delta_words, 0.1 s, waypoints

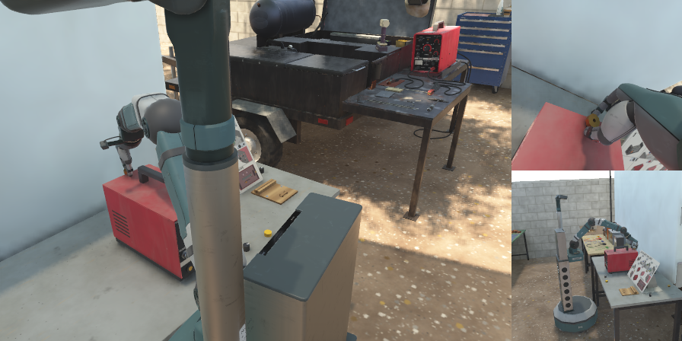R -423 571 1132, -1 100 1, -50 -1 87, 12, tips 15 29 124, 16 67 125, 6 45 63. Base. Camera 816, -1 46 89, 100 2 0

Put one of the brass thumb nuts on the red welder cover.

R right 0 tipaway 0 open 4t500498500i501503500m500499501
